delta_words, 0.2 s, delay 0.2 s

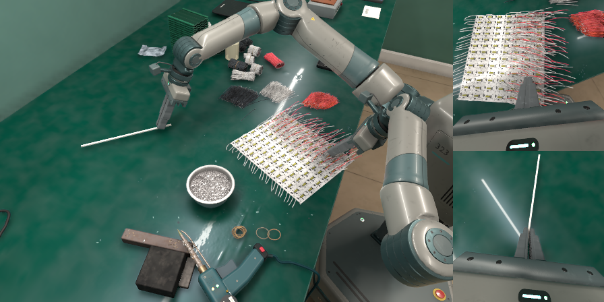R -205 689 759, -40 90 -16, -37 0 93, 4. L 334 694 649, -37 87 32, 65 0 76, 0. Camera 1575, 1 73 68, 100 -1 0

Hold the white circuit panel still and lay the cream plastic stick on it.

R up 55 tipaway 0 close 4 L left 1 down 1 tipaway 0 open 1
